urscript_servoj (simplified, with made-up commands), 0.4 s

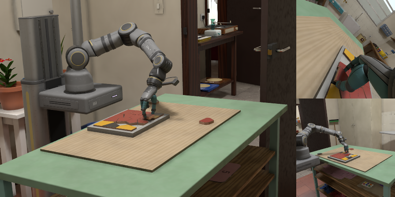R joints -43 66 -65 90 22 57 85, 505 -117 52, 0 -2 -100, -20 -98 2, 19, tips 13 16 104, 13 59 105, 5 37 53. Torso joints 525. Base. Camera 1461 -1658 552, -51 83 -23, 85 52 -4
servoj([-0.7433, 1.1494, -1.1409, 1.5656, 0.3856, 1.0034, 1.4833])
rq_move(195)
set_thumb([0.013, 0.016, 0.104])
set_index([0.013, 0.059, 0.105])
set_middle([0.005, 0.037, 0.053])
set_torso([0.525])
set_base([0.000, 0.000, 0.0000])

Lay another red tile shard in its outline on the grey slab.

servoj([-0.7419, 1.1573, -1.1329, 1.5716, 0.3897, 0.9894, 1.4841])
rq_move(244)
set_thumb([0.014, 0.027, 0.102])
set_index([0.014, 0.047, 0.103])
set_base([0.000, 0.000, -0.0001])
